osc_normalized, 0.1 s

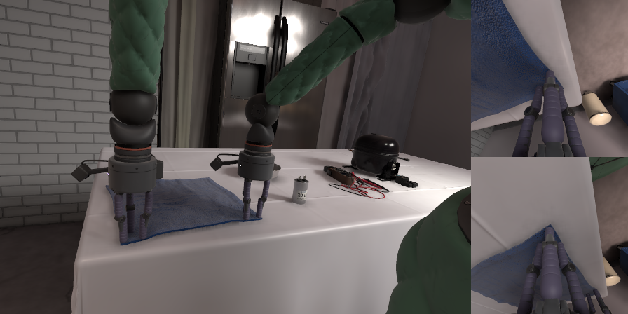R 531 150 17, 0 0 -100, -99 -12 0, 28. L 493 422 17, 0 0 -100, -99 -12 0, 27. Camera -34 449 295, 89 -39 -22, -38 -92 9

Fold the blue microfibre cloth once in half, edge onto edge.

[0.002, 0.000, -0.003, 0.000, 0.000, 0.000, 0.65, 0.000, -0.004, -0.006, 0.000, 0.000, 0.000, 0.67]
